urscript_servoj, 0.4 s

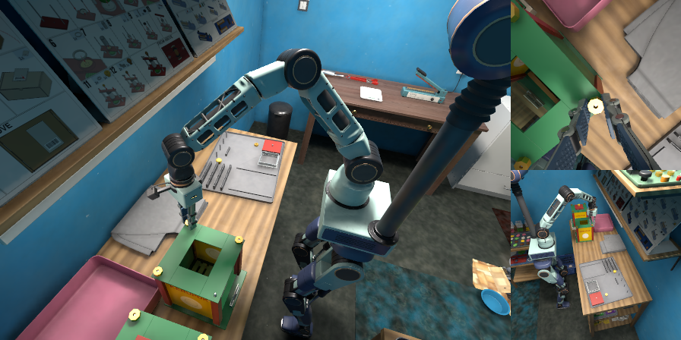R joints -7 39 32 91 -23 56 164, 504 262 237, 0 1 -100, 88 -48 0, 22. Torso joints 423. Base. Camera 210 686 928, 16 -71 -68, -96 -28 7
servoj([-0.1166, 0.6762, 0.5527, 1.5836, -0.3941, 0.9837, 2.8567])
rq_move(215)
set_torso([0.423])
set_base([0.000, 0.000, 0.0000])

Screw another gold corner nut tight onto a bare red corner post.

servoj([-0.0654, 0.7074, 0.6391, 1.5749, -0.4598, 1.0085, 2.4585])
rq_move(194)
set_base([0.000, 0.000, -0.0001])
